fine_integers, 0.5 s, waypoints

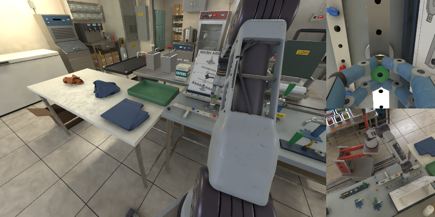R 693 -505 983, 0 -2 -100, 50 -87 1, 3, tips 19 -10 146, 18 9 145, -18 6 144, -18 -5 144. Base. Head -31 37. Camera 289 145 1389, 69 -41 -60, -52 -86 0
69298,-50496,98289,30197,8062,-56,297,1855,-1039,14573,1842,858,14500,-1842,606,14372,-1842,-514,14356,0,0,0,-5414,6432

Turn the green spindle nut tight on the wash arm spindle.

69616,-50112,98372,29519,-10618,69,0,1855,235,14053,1842,-670,13825,-1842,-629,13769,-1842,618,13779,9,5,2,-5410,6432
